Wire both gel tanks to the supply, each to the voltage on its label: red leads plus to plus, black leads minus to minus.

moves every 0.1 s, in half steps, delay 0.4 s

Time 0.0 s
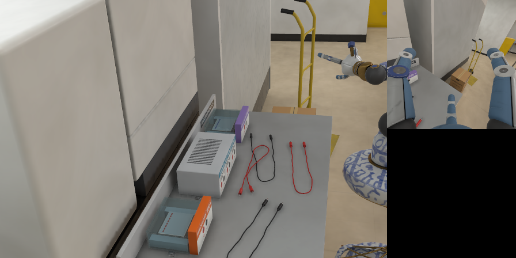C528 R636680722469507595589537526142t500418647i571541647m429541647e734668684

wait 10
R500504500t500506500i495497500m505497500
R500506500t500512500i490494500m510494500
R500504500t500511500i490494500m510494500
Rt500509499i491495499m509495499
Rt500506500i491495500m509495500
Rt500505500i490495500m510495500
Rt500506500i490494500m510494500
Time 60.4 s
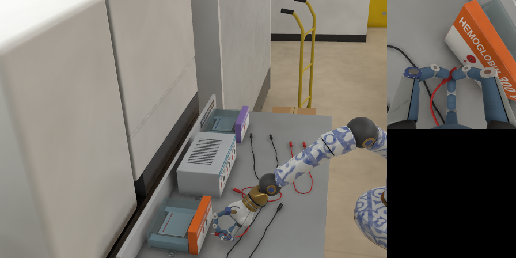C528 R502769564431572495487494599009t500487632i509505630m488507632e616685573

R483486511
R481490509500500498500
R484496507
R488498503
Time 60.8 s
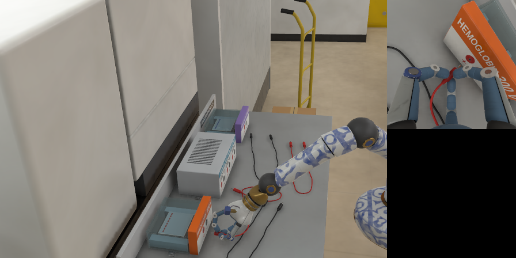C528 R501768564431572495487494599010t500487632i511506632m488507632e616685573

R490500501
R494502502
R496502504i499500500m506493494
R496504504
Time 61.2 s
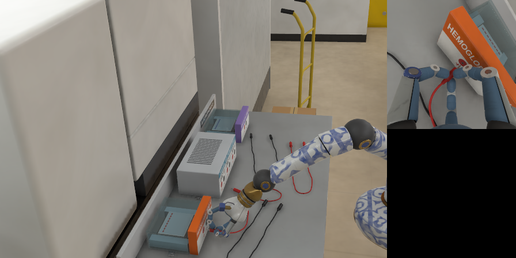C528 R497767566431573496487494599010t500487632i511506632m488507632e614687574

R496504504500500502500
hold
R500498500502502502500
R500498500
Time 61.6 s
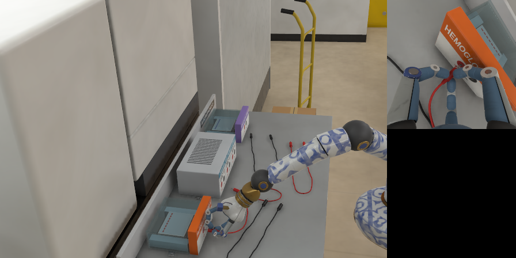C528 R496767567431573495487494599010t500487632i511506632m488507632e613688574

hold
hold
R500498500500500502500t500509494i495497497m509491492
R498498500500500504500t500510493i493496495m511490490
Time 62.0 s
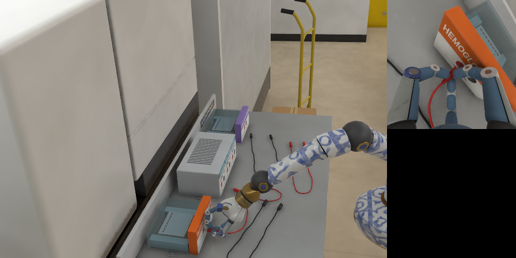C528 R495767567430572496488494599010t500487632i511506632m488507632e613688574

R498496500500500504500
R500498500500500504500i496497497m511489490
R498498502502500504500i498499500
R496498502502502506500i500500501m511489489
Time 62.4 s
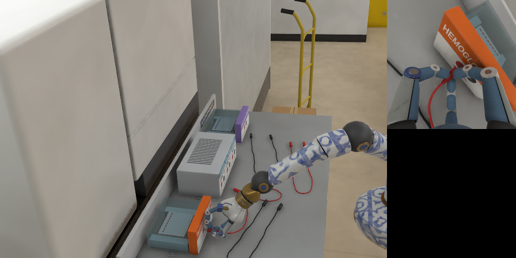C528 R495767567430571497488493599010t500487632i510506631m488507632e613688573

R496498502501502508500
R498498502501502508500
R496496502501504508500t499510492i500500502m512489489
R496498502503504508500t499511491i500499501m513488488
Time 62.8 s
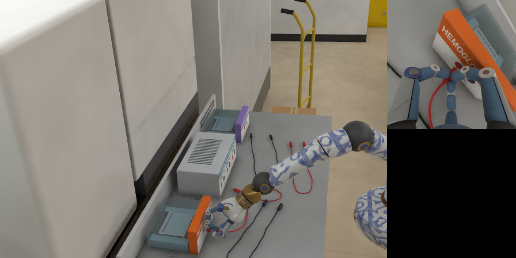C528 R495767568427569497489492599007t500487632i506504628m487507632e613688573

R496500502t499512490i498498499m515488486
Rt499514489i495497497m516487484
Ri494497496m517487483
Rt499514489i495496497
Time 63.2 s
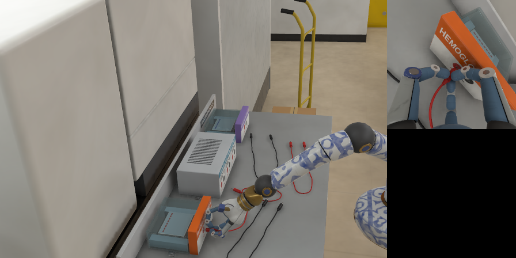C528 R494766568423564500492490599007t500487632i507504629m487506632e614689571

Rt499513489i496496498
hold
Rt499513489i497497500m516487484
hold
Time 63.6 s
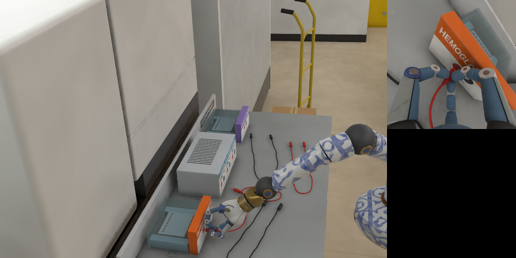C528 R494767568423563501492489599007t500487632i506505628m487506632e614689570

Rt499510492i498499500m512490489
Rt500503498i499500500m504497497
R502500500t500499500i501500500m499500500
Rt500498500i501501500m499501500
Rt500498500i502501500m498501500
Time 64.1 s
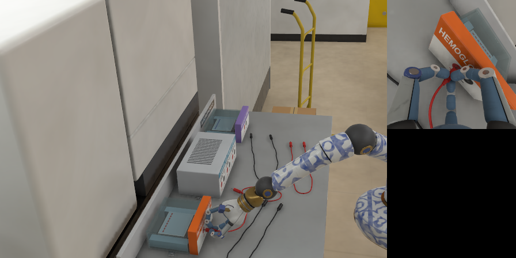C528 R494767568422563501492489599007t500487632i506504628m487506632e614689570

R504500500t500498500i503502500
R508500499i502501500m499500500
R520500493500504506500
R527502490501508510500
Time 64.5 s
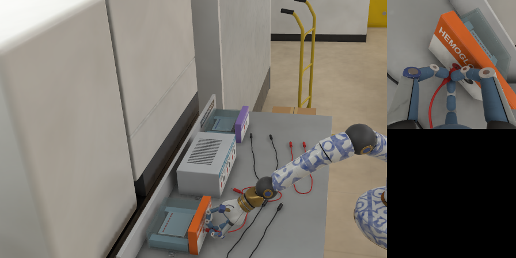C528 R494767568422563501492489599010t500485632i507504628m486507633e615689570

R518502493502506506500i501501501
R506502498t500499500i503502502m501500500
Ri504503503
Ri504502503m501501500
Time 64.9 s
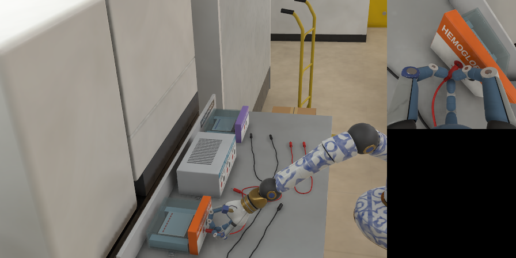C528 R496767567421562501493489599013t500484632i509505628m485508632e616688569

Rt500504500i500500502m503499500
Rt500505500i498498501m504498500
R498498498t500505500i497498501m504498500
Rt500504500i496498500m504498500
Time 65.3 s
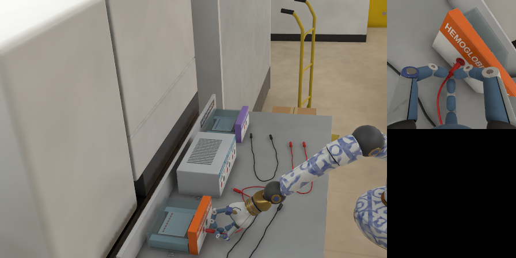C528 R498767566420559504496488599015t500483632i512507631m485508632e619688565

R498498500t500504500i496498500m505498500
Rt500504500i496498500m501500500
R496500500t500499500i496498500m500500499
R496500502i496497500
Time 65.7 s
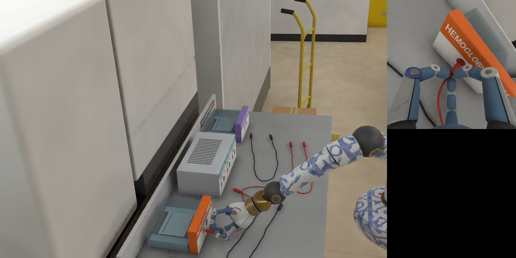C528 R498767566420560504496488599009t500488632i511506632m489506633e619688565

R496500502t500505496i495497495m509494494
R496498502t500514490i486492486m519489484
R494498502t500521483i479488475m526484473
R492498503t500522482i480488476m526482471
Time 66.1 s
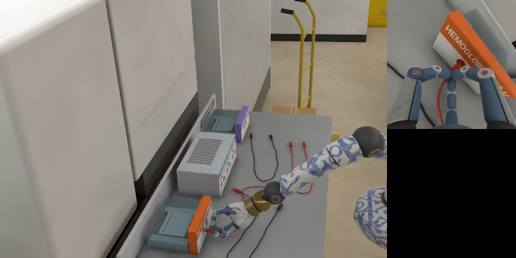C528 R498767566420560504496488599004t500490633i506504632m489507633e619689565

R492500503m523482474
R494500502t500519485i479488476m522483475
R492500501t500500502i500500502m499496502
Rt500502502i500500502m501495502
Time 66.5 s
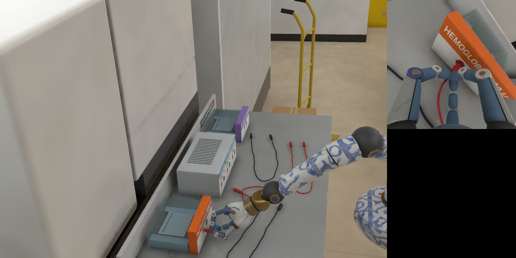C528 R497766566420559504496488599000t500493630i503502630m495507630e618689565

R498500502t500503502i500500502
Rt500505496i493496495m505492494
R500500500t500514488i482490483m516486483
Rt500521480i475486471m524482471
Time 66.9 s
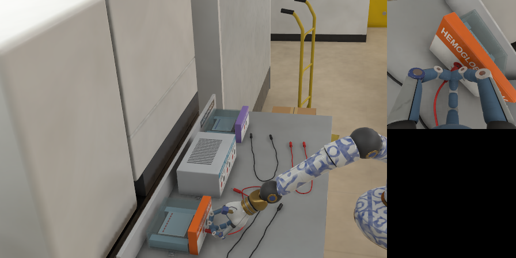C528 R495766567420559504496488599000t500492632i504502632m495508632e617690565

Rt500521481i474486470m525483470
Rm524483471
Rt500520482
Rt500518483i475487472m522484473
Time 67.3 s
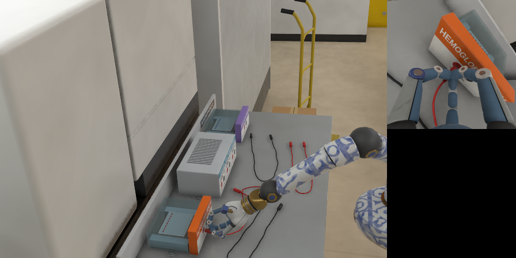C528 R495766567420560504496488599000t500493632i505502632m495506632e617690566

R496500500t500515487i478490478m518486479
R494498502t500511490i483492484m513489484
R492500503t500507494i487496490m508491490
R490502503t500502497i493499495m503494495
R492502503t500498500i498502499m498497499
R492502505t500499499i498503499m498497499
R492502505t500500499m498497499
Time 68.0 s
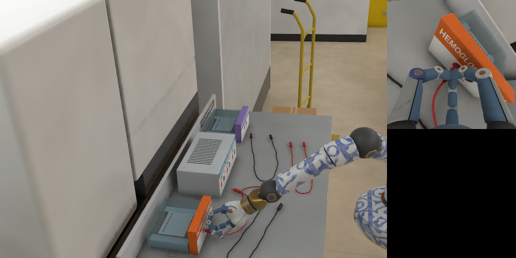C528 R495766567420560504496488599000t500493632i505502632m496505632e617690566

R492500505t500507495i490497493m507493493
R494500504t500515489i481490482m518488482
R496498502t500520483i475487472m524485472
R496498500i476487473m525485473
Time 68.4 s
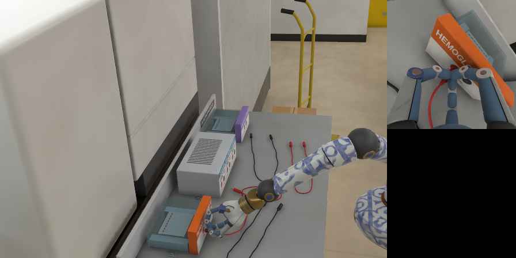C528 R493766568420559504496488599000t500490632i505502631m493505632e615691566

Rt500519484i476486473
R496498498
R496500498i475486472m525486473
hold
R496502500t500516486i478487476m522487477
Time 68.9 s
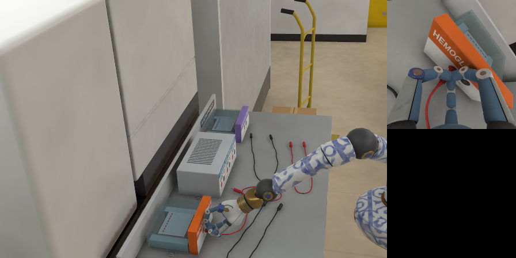C528 R492766569420559504496488599000t500493631i504503631m493503631e615691567

Rt500513489i481490482m518490482
Rt500509493i486493488m513492488
Rt500505496i491496493m508495493
Rt500500499i496499498m503498498
Rt500498500i499501499m500499499
Rt500497500i502503500m497500500
R498502500t500493500i508506501m493502500
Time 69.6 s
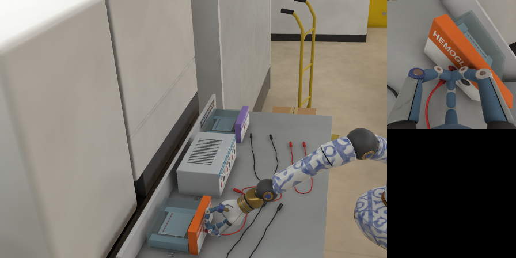C528 R492766569420559504496488599000t500493631i504503631m493503631e615691567

R500500502t500490501i512509502m489504502
R502500502i513509503m489504502
Ri513507504m491504503
R502498500t500499500m495502502
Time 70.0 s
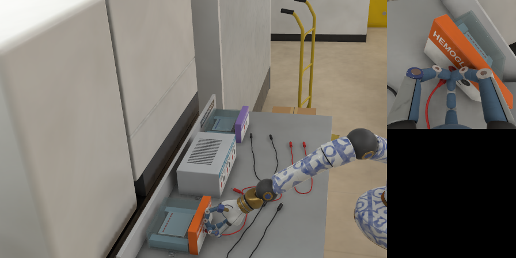C528 R492766569420559504496488599001t500490632i504503630m492504631e615691567

R516500495t500501500i510504505m500501501
R533508488i509503505m502500500
R529508488i502500501m503499499
R512502495t500501500i497498499
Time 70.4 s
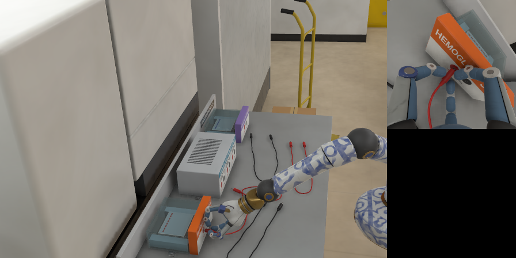C528 R493766568420559504496488599020t500480633i511508630m481509633e615691567

R502500500i495498498
Rm501500500
Rm501500500
Rt500501500i499499500m502500500
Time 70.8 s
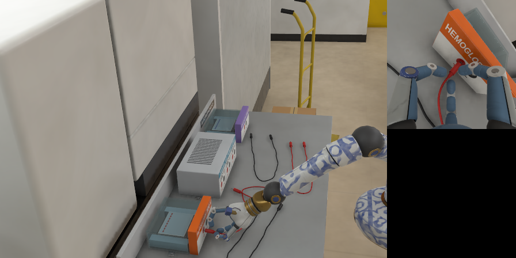C528 R498767566420559504496488599024t500481633i520511634m483509633e618689565

Rt500504500i496497500m504498500
R500498498t500505500i496497500m504498500
R498498498t500505500i496497500m504498500
Rt500504500i495497500m504498500
R496500502t500504500i495497500m501500500
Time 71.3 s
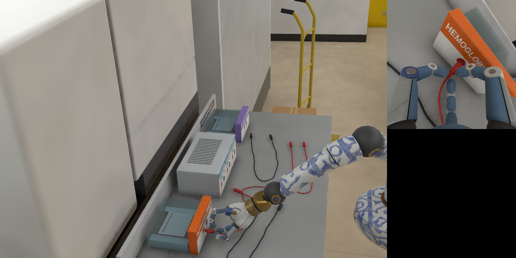C528 R498767566420560504496488599019t500483633i515509633m485508632e619688565

Rt500504500i495497500
R498498502t500505500i495497500m499501500
R498498502t500501500i499500500m501499500
R496498502t500506494i492495492m511494492
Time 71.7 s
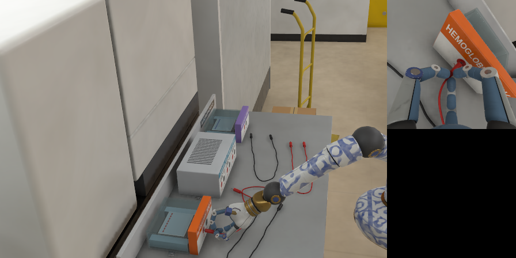C528 R498767566420560504496488599008t500489633i510506633m489506633e619689565

R494500502t500513489i483490482m521488482
R494498502t500515487i481489479m523487478
R492498503t500515488i482488480m525485475
R490498503t500517487i482486478m527484472
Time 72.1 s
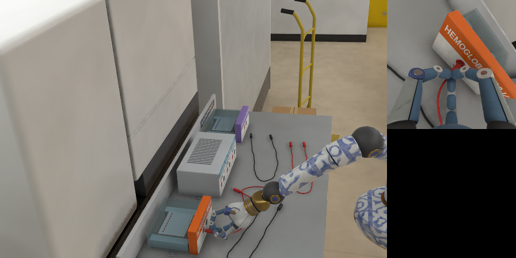C528 R497767566420560504496488599004t500491633i506504633m488507634e618689565

R490500501t500517486i481486477m527486472
R488502499i481484477m528488472
R484502499t500516487
R482500497i483483479m528490474
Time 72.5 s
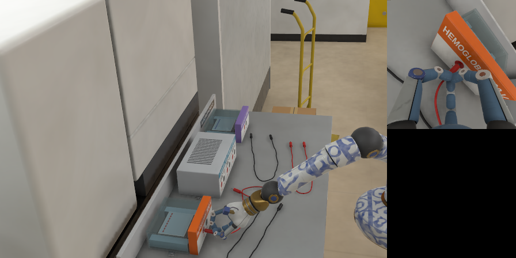C528 R496767567420560504496488599000t500494629i501504629m488505633e618690565

R480500497
R478500497
hold
hold
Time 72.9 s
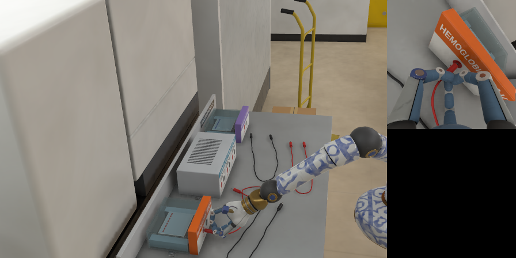C528 R496767568420560504496488599000t500497628i498507627m489500631e617690566

Rt500513489i484482481m526492479
Rt500511492i487483485m523493483
R482504493t500509493i489485488m521494486
R480504493t500507495i492486491m518496489
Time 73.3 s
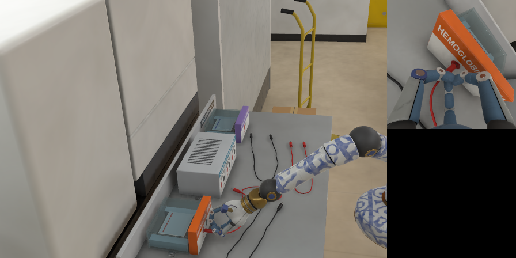C528 R495766569420560504496488599000t500498628i498508627m489500629e616690567

R478504495t500505497i495488494m515498492
Rt500502499i498490497m512500495
R476506496t500500501i501492500m509501498
Rt500498502i503493502m507503501
R476508498
